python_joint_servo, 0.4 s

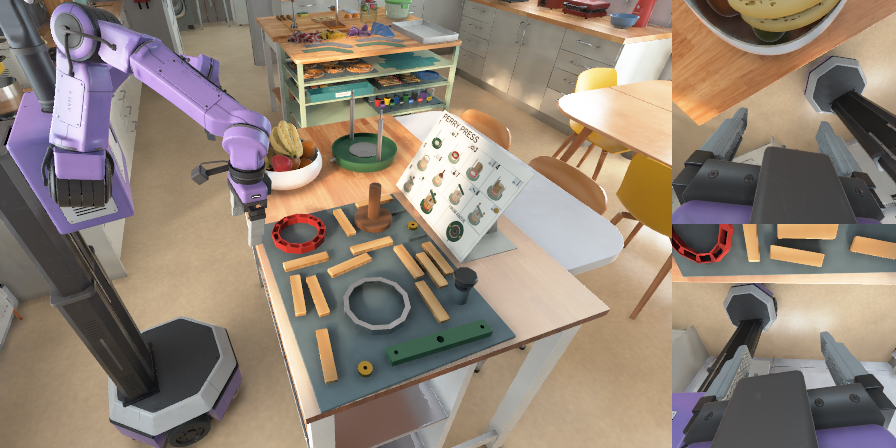R joints 160 -9 -43 114 42 -81 -30, 353 -435 1159, -15 8 -99, 5 -100 -8, 94. L joints 110 59 76 118 -46 -107 43, 441 215 1081, 0 0 -100, -74 -67 0, 94. Torso joints 828. Base. Camera 242 -1081 1674, 35 69 -64, 89 -46 -1
right.servo_j([2.801, -0.164, -0.750, 1.982, 0.737, -1.420, -0.520])
right.gripper.move(0.094)
left.servo_j([1.922, 1.030, 1.322, 2.054, -0.795, -1.868, 0.756])
left.gripper.move(0.094)
torso.move(0.828)
base.move(0.000, 0.000, 0.000)

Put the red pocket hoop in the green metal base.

right.servo_j([2.707, -0.004, -0.421, 2.036, 0.536, -1.528, -0.323])
left.servo_j([1.923, 1.030, 1.322, 2.054, -0.793, -1.869, 0.757])
